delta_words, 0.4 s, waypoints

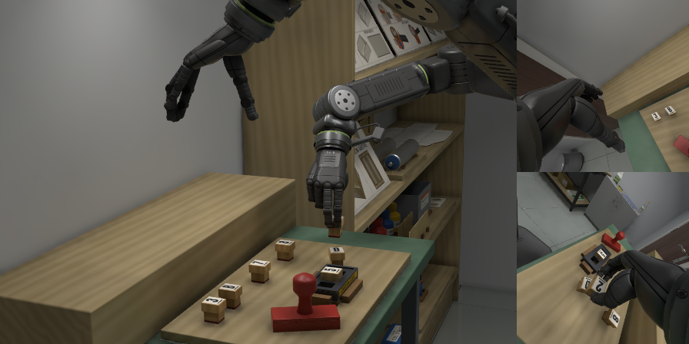R 121 405 1285, -1 100 1, -24 0 -97, 24, tips 12 20 104, 19 56 105, 5 56 105, -8 34 48, -18 33 44. L -61 167 999, 0 100 0, 97 0 -25, 81, tips 13 10 103, 18 -89 104, 3 -90 105, -11 -90 102, -24 -88 86. Base. Camera 506, -1 24 97, 100 3 0

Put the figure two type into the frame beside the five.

R left 3 near 46 ccw 43 close 14t501518495i499492498m499492497r500500500l500500500 L right 0 tipaway 0 B500500500
